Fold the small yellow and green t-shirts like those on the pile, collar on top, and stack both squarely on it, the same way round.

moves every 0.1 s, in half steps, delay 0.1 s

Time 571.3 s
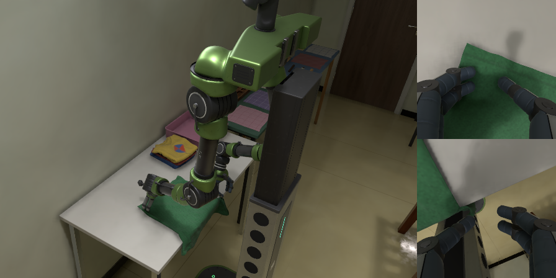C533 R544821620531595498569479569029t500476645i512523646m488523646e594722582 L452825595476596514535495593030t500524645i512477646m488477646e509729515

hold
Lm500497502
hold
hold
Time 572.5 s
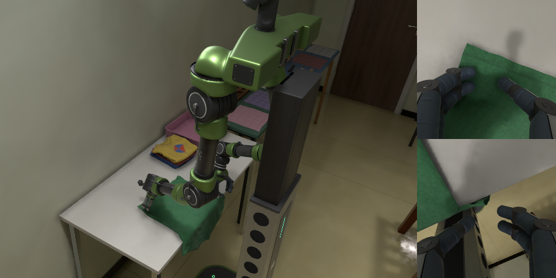C533 R544821620531595498569479569029t500476645i512523646m488523646e594722582 L452824595476596514535495593030t500524645i512477646m488477647e509729515

hold
hold
hold
hold
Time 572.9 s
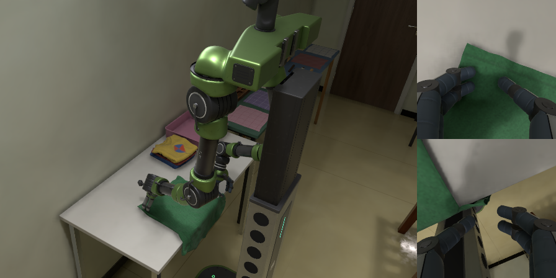C533 R544821620531595498569479569029t500476645i512523646m488523646e594722582 L452825595476596514535495593030t500524645i512477646m488477646e509729515

hold
hold
hold
hold
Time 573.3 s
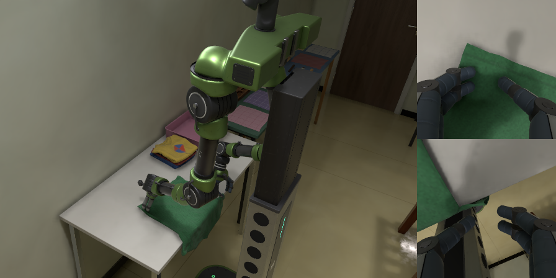C533 R544821620531595498569479569029t500476645i512523646m488523646e594722582 L452825595476596514535495593030t500524645i512477646m488477646e509729515

hold
hold
Lm500498501
hold
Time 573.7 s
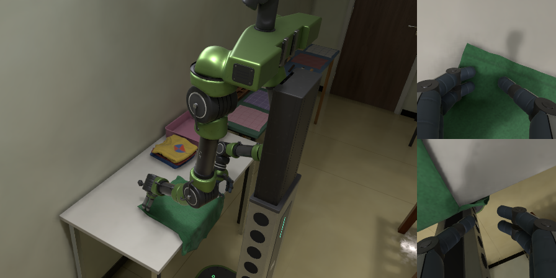C533 R544821620531595498569479569029t500476645i512523646m488523646e594722582 L452825595476596514535495593030t500524645i512477646m488477646e509729515

hold
hold
hold
Lm500497502
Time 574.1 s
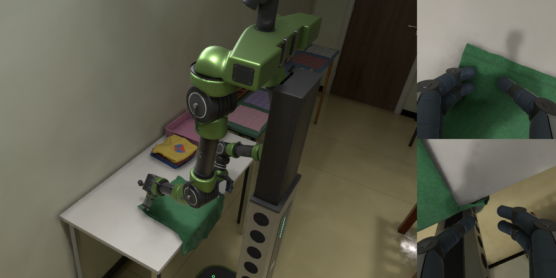C533 R544821620531595498569479569029t500476645i512523646m488523646e594722582 L452825595476596514535495593030t500524645i512477646m488477646e509729515

hold
hold
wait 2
R500498500
R498490499502500501500 Lm500497501
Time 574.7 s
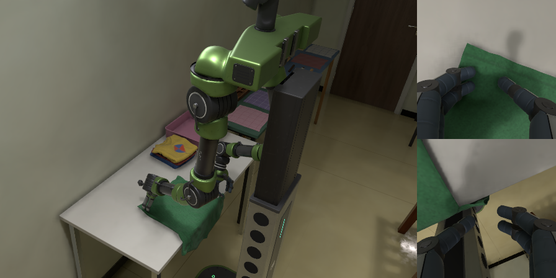C533 R544821620531595498569479569029t500476645i512523646m488523646e594722582 L452824595476596514535495593030t500524645i512477646m488477647e509729515

R494480499
R489466499
R479456501503500499500
R462456506503500504500
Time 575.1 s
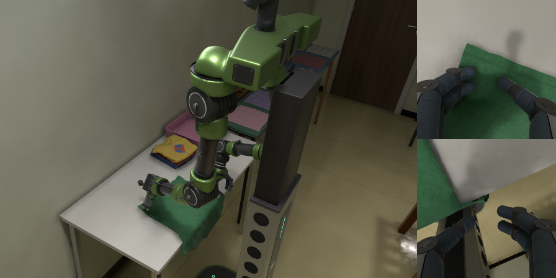C533 R543818620531595499569478569029t500476645i512523646m488523646e595721582 L452824595476596514535495593030t500524645i512477646m488477647e509729515

R443464513502498505500 Lm500497500
R432474519503498512500
R425482523502498519500
R425488524502498523500
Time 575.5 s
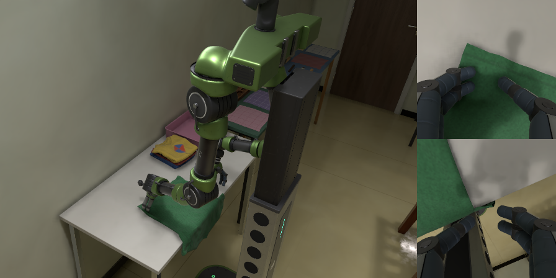C533 R534812623527596501569480570029t500476645i512523646m488523646e595722586 L452825595476596514535495593030t500524645i512477646m488477646e509729515

R425492524503496526500
R425494524503496526500
R425496524505496527500
R423498524506496525500
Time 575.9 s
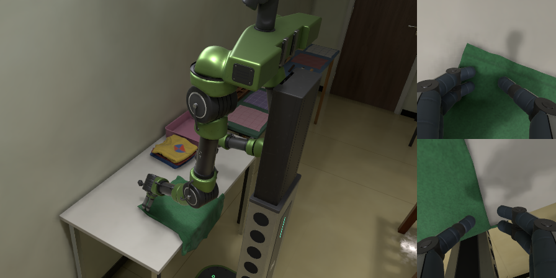C533 R521811627513599503570489571029t500476645i512523646m488523646e592724589 L452825595476596514535495593030t500524645i512477646m488477646e509729515

R424502522506494525500 Lm500498501
R424508522506494525500
R425512523505494527500
R427516523506496525500
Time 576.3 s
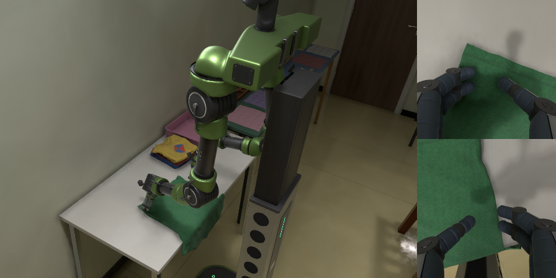C533 R507812631498600507569496573029t500476645i512523646m488523646e587726593 L452825595476596514535495593030t500524645i512477646m488477646e509729515

R428522522508496526500
R430528523509494524500
R435534521510494522500
R447540519508494517500 Lm500498502
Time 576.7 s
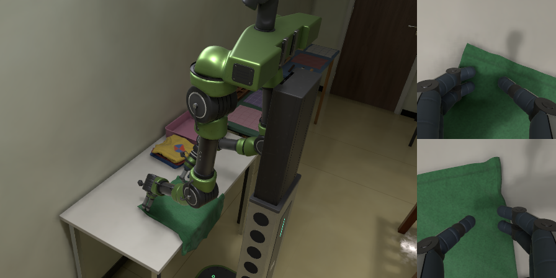C533 R494816635484598511566503575029t500476645i512523646m488523646e582727597 L452825595476596514535495593030t500524645i512477646m488477646e509729515

R460544515507496512500
R473542510505498509500
R481532507504498506500
R491520505
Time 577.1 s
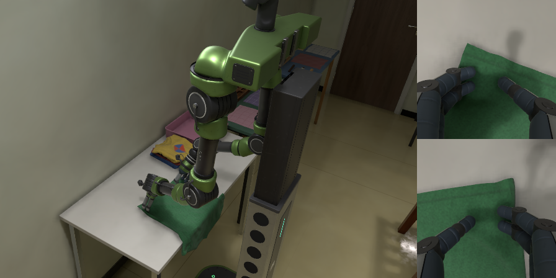C533 R487823637477596514564505576029t500476645i512523646m488523646e576728602 L452824595476596514535495593030t500524645i512477646m488477647e509729515

hold
Lm500497501
hold
Rm500501501
R501500498
Lm500497500
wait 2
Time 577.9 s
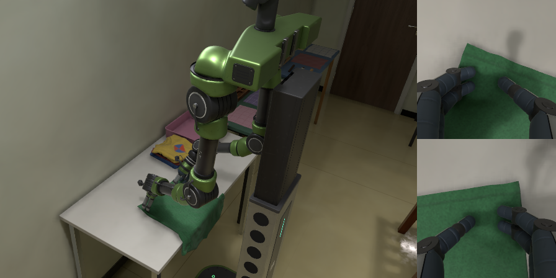C533 R486824638476596514564505577029t500476645i512523646m488522646e574729603 L452825595476596514535495593030t500524645i512477646m488477647e509729515

R501502498
hold
Rm500502501
L501504498
R500504500
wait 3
R498502499 L500502500m500497502
R494502499 L496502500
R486502502 L489502499502498501500
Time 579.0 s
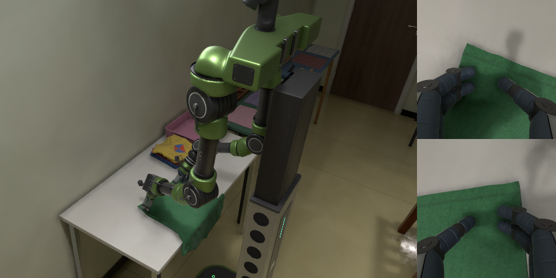C533 R486824638476596514564504577029t500476645i512523646m488523646e574729603 L452825595476596514535495593030t500524645i512477646m488477646e509729515

R479502503 L482502500
R471500506501498503500m500502501 L477500502
R464498505 L471500504502498501500
R462496506 L467498504
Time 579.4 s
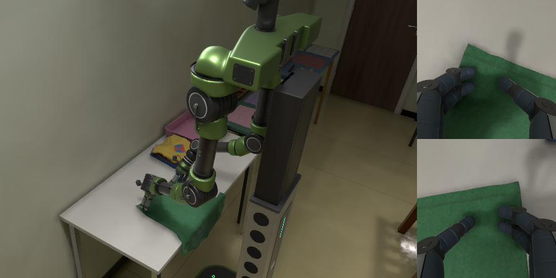C533 R483824639476596514564505577029t500476645i512523646m488523647e572729605 L449824595476596514534495594030t500524645i512477646m488477647e508729516

R459496507502498501500m500502501 L465496504502498501500
R458494509502496501500 L465496504502498501500
R461494508 L464494505
R463494509 L466494506501498503500
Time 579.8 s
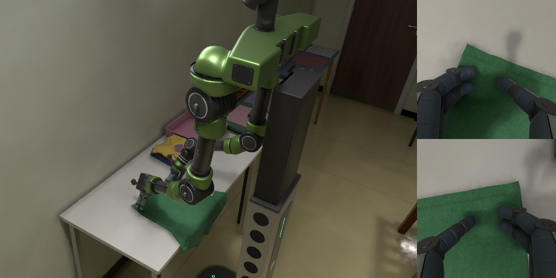C533 R476824640475596515563504578030t500476645i512523646m488524647e567729607 L443824596475596515533494594031t500524645i512477646m488475648e505728518

R462496511501498503500m500499499 L469494505501496503500
R462498511501498503500 L468494507m500501499
R459500512501496503500m500499499 L468496507504496502500m500502499
R459502512 L467498509
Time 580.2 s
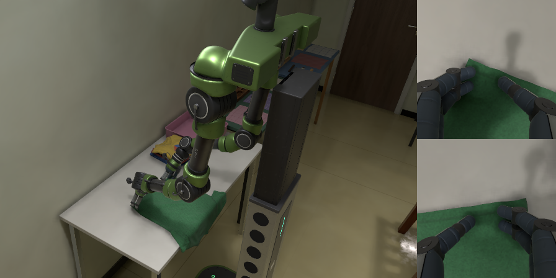C533 R469823642474595515562504579030t500476645i512523646m488523647e561729611 L438823597474596515532494595031t500524645i512477646m488475647e502728521

R460502515502496501500 L466498511
R460504515502498501500 L465500513501498503500
R462504515504498502500 L465500513
R462502515503498504500 L466498511501496503500
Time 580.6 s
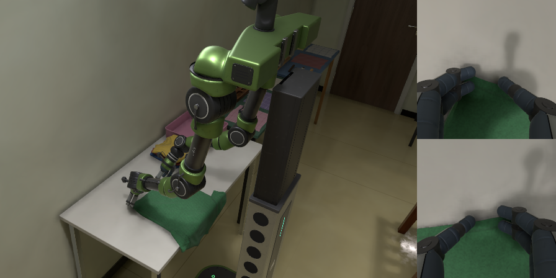C533 R462824644473595515560504580030t500476645i512523646m488523646e554728614 L432823599473595516531493595031t500524645i512477646m488476647e498727524

R462502515 L466494511504496502500
R462498515501498503500 L468496512
R464494516502496501500m500501501 L467498513504498502500
R465492514504496502500 L466502515
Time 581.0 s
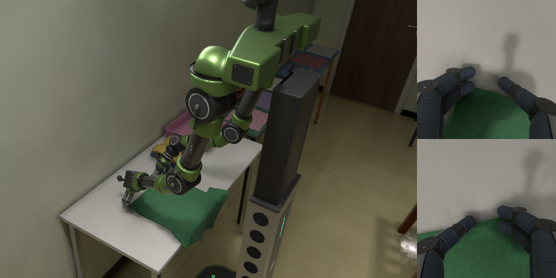C533 R456824647472595516559504581029t500476645i512523646m488522646e547726618 L426823601472595517529492595031t500524645i512477646m488476647e493726528

R466492515m500501501 L465502514503498504500
R464494516503498504500 L465502514503496504500
R464496516503498504500 L465500514
R466498515503496504500m500499500 L469498514
